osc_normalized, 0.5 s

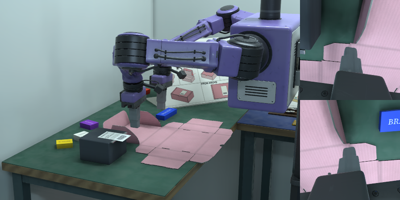R 469 -150 82, 1 6 -100, -2 -100 -7, 0. L 470 78 81, 1 -7 -100, -1 -100 7, 0. Base. Camera -235 1535 632, 39 -88 -28, -91 -40 -1

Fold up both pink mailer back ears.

[-0.192, -0.320, -0.335, -0.036, 0.005, -0.001, 1.00, -0.184, 0.329, -0.331, 0.034, 0.000, 0.000, 1.00, 0.000, 0.000, 0.000]
